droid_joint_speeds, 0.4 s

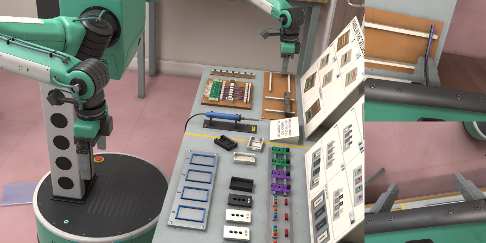R joints 65 131 -68 116 106 -85 -12, 208 -661 928, 0 0 -100, 0 100 0, 110. L joints 92 35 -99 83 -87 82 -132, 673 198 805, 1 0 -100, 0 100 0, 5. Torso joints 493. Base. Camera 543 -1580 1621, -12 85 -52, 99 16 3

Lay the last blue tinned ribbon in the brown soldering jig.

[0.00, 0.00, 0.01, 0.00, 0.00, -0.01, 0.00, 0.00, 0.13, 0.00, -0.03, 0.31, 0.07, 0.03, 0.29, 0.94, -0.003, 0.000, 0.000, 0.000]
